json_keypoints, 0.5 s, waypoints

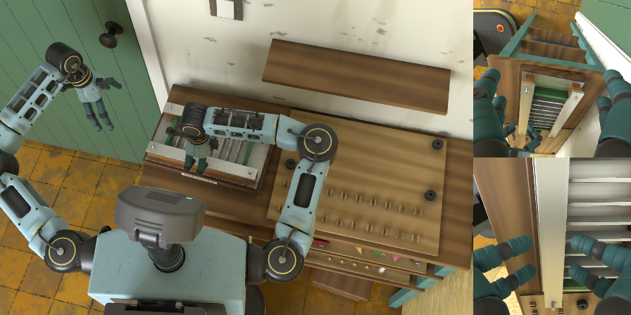R 407 -18 95, 1 0 -100, 97 -24 1, 35, tips 19 -26 110, 19 26 110, -19 26 110, -19 -26 110. L 512 246 185, -1 -24 -97, 100 -1 0, 112, tips 19 66 131, 19 -66 131, -19 -66 131, -19 66 131. Base. Camera -209 -183 1409, 43 5 -90, 5 -100 -3
{"right": {"points": [405.9, -18.1, 215.0, 380.0, -11.3, 94.8, 433.2, -24.6, 95.1], "thumb": [18.6, -25.6, 109.9], "index": [18.6, 25.5, 109.8], "middle": [-18.6, 25.6, 109.9], "ring": [-18.6, -25.7, 110.0]}, "left": {"points": [512.5, 275.4, 301.6, 577.6, 245.4, 184.9, 445.9, 247.3, 185.3], "thumb": [18.6, 66.1, 131.0], "index": [18.6, -66.1, 131.0], "middle": [-18.6, -66.1, 131.0], "ring": [-18.6, 66.1, 131.0]}, "base": [0.0, 0.0, 0.000]}

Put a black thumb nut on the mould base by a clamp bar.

{"right": {"points": [406.6, -18.4, 217.5, 367.5, -8.6, 97.3, 446.7, -28.4, 97.6], "thumb": [18.6, -42.8, 126.1], "index": [18.6, 43.7, 127.0], "middle": [-18.6, 43.6, 126.9], "ring": [-18.6, -43.7, 127.0]}, "left": {"points": [512.7, 275.2, 301.5, 577.8, 245.4, 184.8, 446.1, 247.3, 185.2]}}
